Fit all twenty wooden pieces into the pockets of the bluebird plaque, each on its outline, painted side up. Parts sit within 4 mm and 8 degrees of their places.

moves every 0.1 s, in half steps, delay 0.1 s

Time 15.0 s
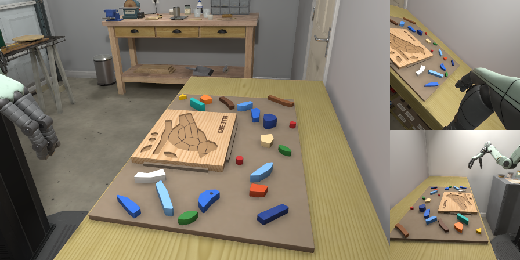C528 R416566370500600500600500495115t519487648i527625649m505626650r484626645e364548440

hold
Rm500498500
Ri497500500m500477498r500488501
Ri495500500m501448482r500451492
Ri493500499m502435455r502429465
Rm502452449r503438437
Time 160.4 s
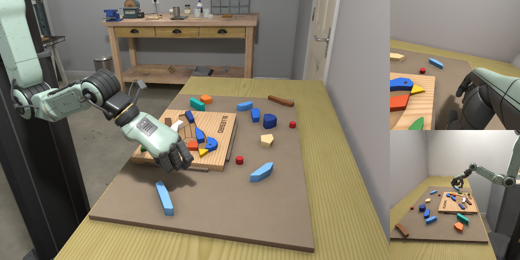C528 R479611411523595522573498432021t522528628i522584630m508553590r487549580e374583466

R440502425501532497500
R441502422501532497500
R446500423501532497500
R449500428501530497500
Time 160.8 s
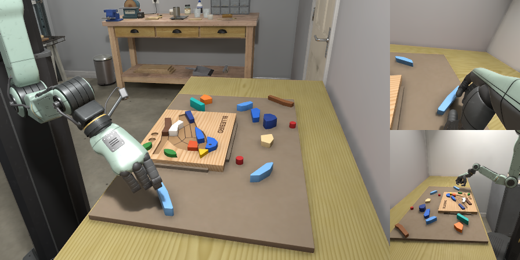C528 R466611394531594517554498416021t522528628i522584630m508553590r487549580e372583468

R456500436499528498500
R466502448499524498500
R477502461500516500500
R485500473500510500500
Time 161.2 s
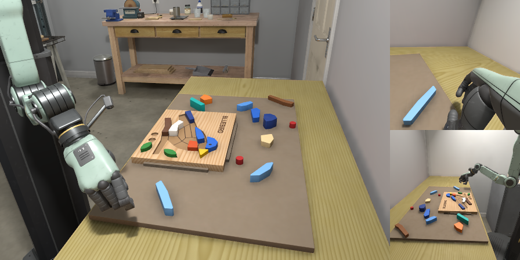C528 R457612381536593512537498407021t522528628i522584630m508553590r487549580e373583467

R490500482498508501500
R495500491
hold
R500500500500500500500
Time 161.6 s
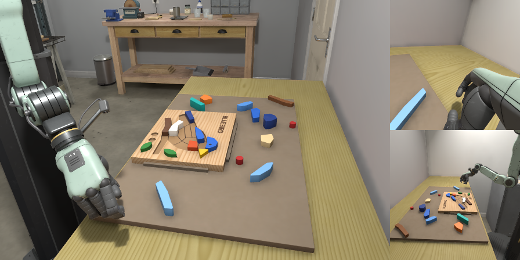C528 R456612377536593510532498405021t522528628i522584630m508553590r487549580e373583467

R500500500
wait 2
B499500499
B493500498
B485500495
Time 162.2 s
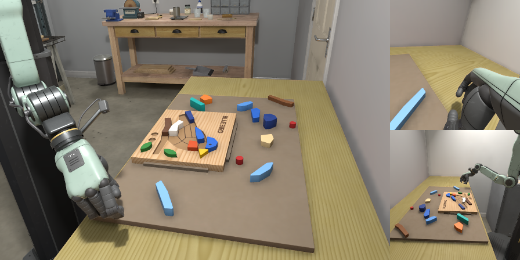C528 R455612378536593510532498405021t522528628i522584630m508553590r487549580e372583468

B477500492
B470500489
B463500487
B457501484
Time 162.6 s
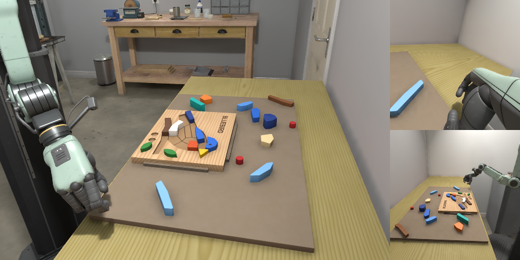C528 R443612385536593509529498404021t522528628i522584630m508553590r487549580e364583477

B452501482
B447501482
B443501481
R498498501 B441501478
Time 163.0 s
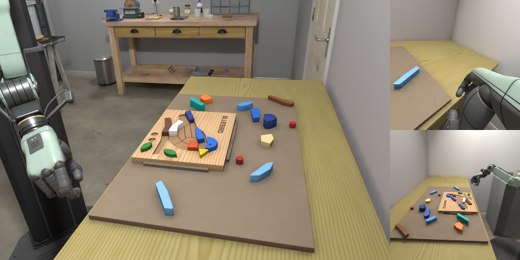C528 R422612398537593507523498403021t522528628i522584630m508553590r487549580e349583495

B439501478
B438501477
B439501477
B441501478
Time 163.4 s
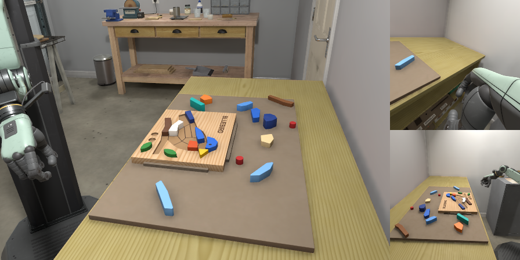C528 R399611415537593504516498401021t522528628i522584630m508553590r487549580e332583517

B444501479
B448501480
B452501482
B457501485
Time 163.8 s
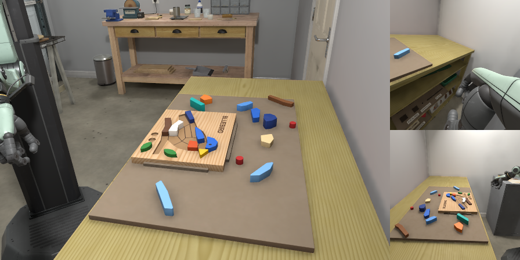C528 R379611431537593501510497401021t522528628i522584630m508553590r487549580e320583537

R502500499 B464501487
B471501490
B478500493
B485500496
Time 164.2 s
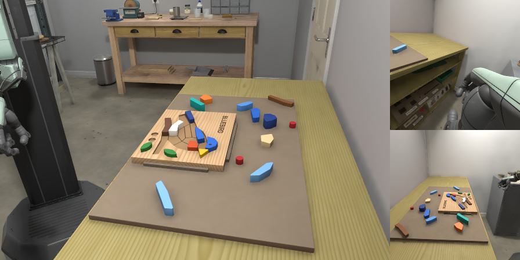C528 R369611441538593500507497400021t522528628i522584630m508553590r487549580e313583549

hold
B499500501
B502500506
B502500512
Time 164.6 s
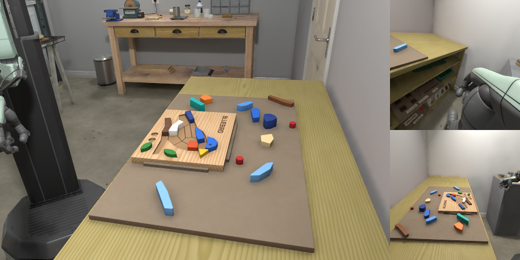C528 R369611442537593501507498400021t522528628i522584630m508553590r487549580e312583550

B503500519
B504500525
R503500501 B504500531
B505500536
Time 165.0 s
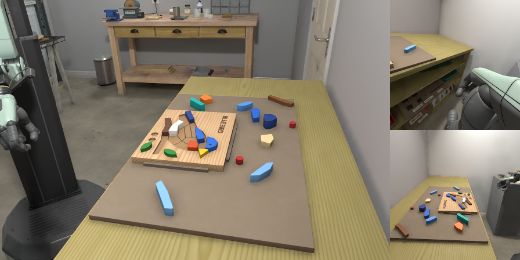C528 R379611446537593503515498401021t522528628i522584630m508553590r487549580e314583549

B506501541
B507501545
B507501549
B508501553
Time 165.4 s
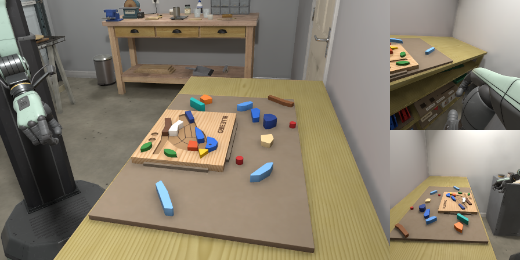C528 R397611456536593508528498404021t522528628i522584630m508553590r487549580e318583548

R501500502 B508501557
B509501559
B509501562
B509501564
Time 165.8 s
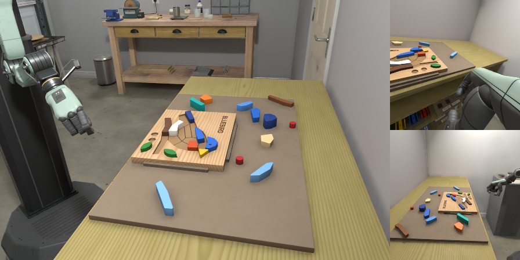C528 R418611471534593515546498411021t522528628i522584630m508553590r487549580e323583548

B510501566
B510501567
B510501567
B509501568
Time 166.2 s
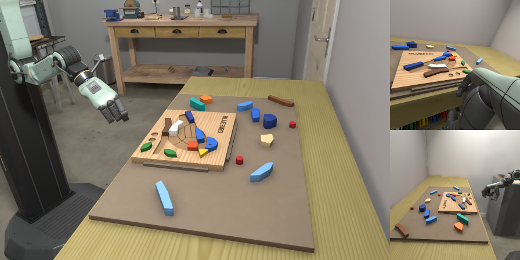C528 R438612494530593522563498422021t522528628i522584630m508553590r487549580e329583549

B509501567
B510501566
B510501564
B509501562
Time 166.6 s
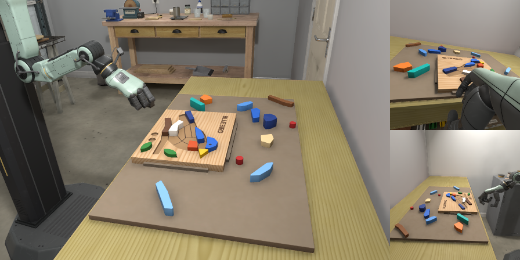C528 R452611519525593527578498437021t522528628i522584630m508553590r487549580e335583550

B508501560
B508501557
B507501553
B507501549
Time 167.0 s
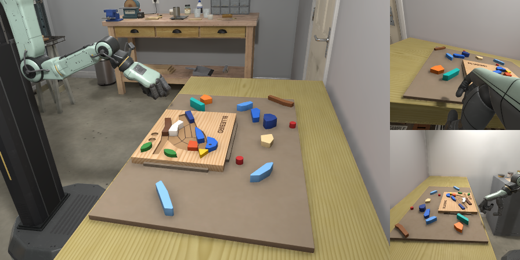C528 R460611543520593531588498452021t522528628i522584630m508553590r487549580e339583553

B506501545
B506501540
B505501535
R499500498 B504501530
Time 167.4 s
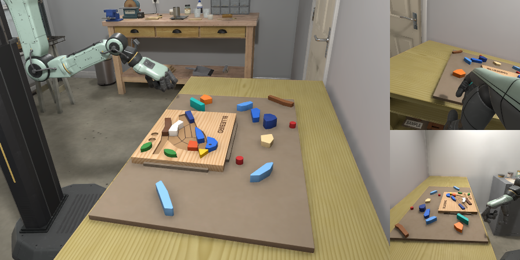C528 R463611561516593534593498463021t522528628i522584630m508553590r487549580e342583555

B503501525
B503501520
B502501514
R501500497 B501501507
